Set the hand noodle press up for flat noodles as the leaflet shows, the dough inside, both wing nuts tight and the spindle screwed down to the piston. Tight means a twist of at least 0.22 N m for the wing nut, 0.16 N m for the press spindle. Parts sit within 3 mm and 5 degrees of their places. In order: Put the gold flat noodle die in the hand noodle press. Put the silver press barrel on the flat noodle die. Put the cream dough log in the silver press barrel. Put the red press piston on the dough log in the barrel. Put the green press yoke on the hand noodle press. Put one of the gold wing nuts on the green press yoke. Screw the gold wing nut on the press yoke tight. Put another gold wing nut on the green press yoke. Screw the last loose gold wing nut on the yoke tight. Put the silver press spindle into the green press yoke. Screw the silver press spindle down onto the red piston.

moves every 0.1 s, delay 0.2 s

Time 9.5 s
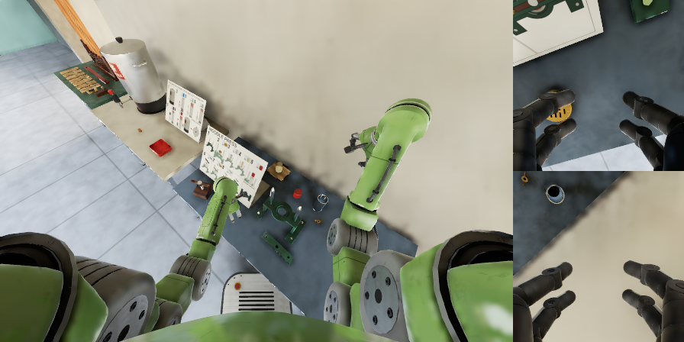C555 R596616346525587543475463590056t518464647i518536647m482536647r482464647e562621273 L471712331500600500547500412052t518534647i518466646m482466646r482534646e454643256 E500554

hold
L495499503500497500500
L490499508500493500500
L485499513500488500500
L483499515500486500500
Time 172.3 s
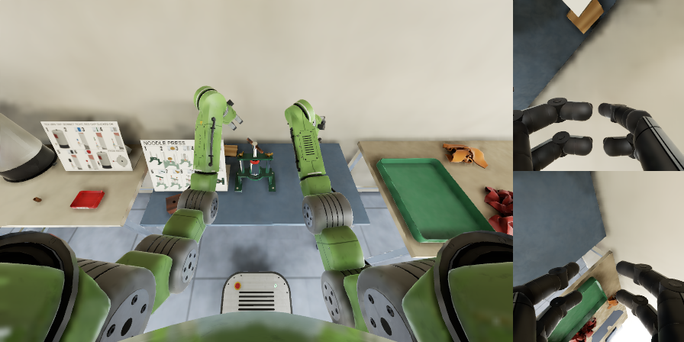C555 R570633390553571546523435572040t518472646i518528646m482528646r482472646e544606286 L474622406510570570433452557015t503514652i518483624m482484623r482516623e459620298 E500554

Li500473502m500473502
Lt504514495i500487498m500486498r500513498
Lr500507499
Lm500496499r500504499
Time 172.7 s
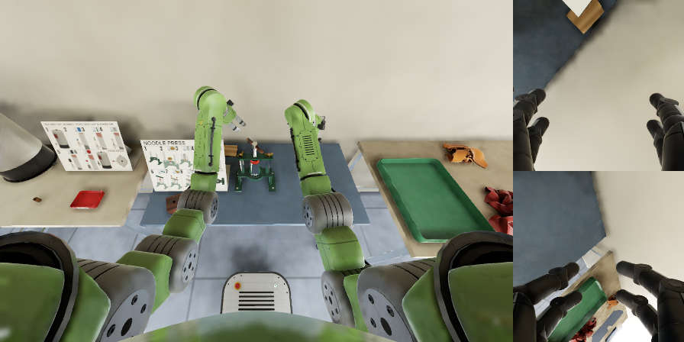C555 R570633390553571546523435572040t518472646i518528646m482528646r482472646e544606286 L474622406510570570433452557120t516567650i518432648m482432648r482569648e459620298 E500554

hold
hold
hold
hold
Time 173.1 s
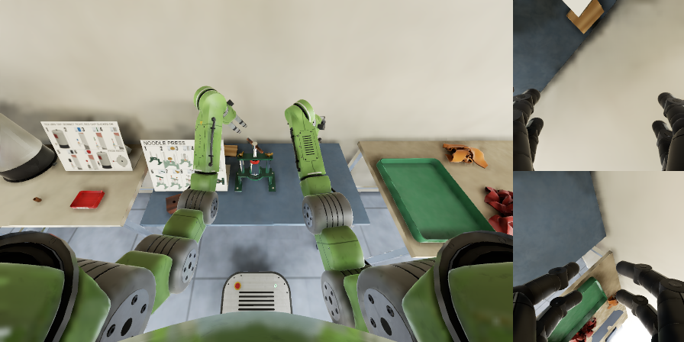C555 R570633390553571546523435572040t518472646i518528646m482528646r482472646e544606286 L474622406510570570433452557126t518574646i518427647m482426647r482574647e459620298 E500554

hold
hold
hold
hold
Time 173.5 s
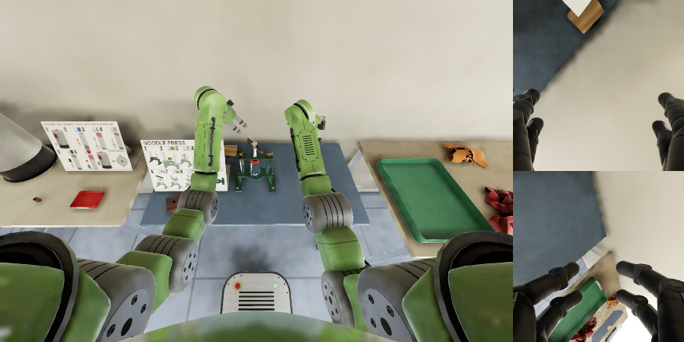C555 R570633390553571546523435572040t518472646i518528646m482528646r482472646e544606286 L474622406510570570433452557126t518574646i518427647m482426647r482574647e459620298 E500554

hold
hold
hold
hold
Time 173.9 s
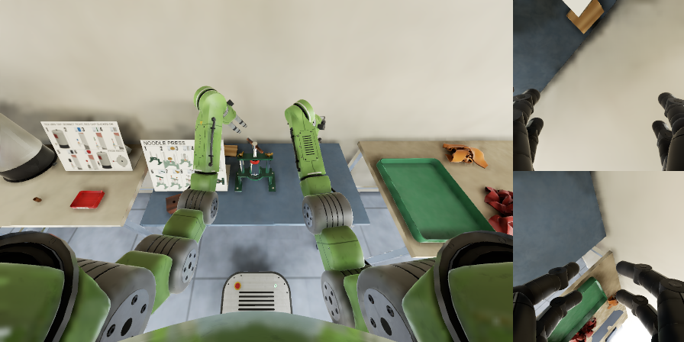C555 R570633390553571546523435572040t518472646i518528646m482528646r482472646e544606286 L474622406510570570433452557126t518574646i518427647m482426647r482574647e459620298 E500554

done
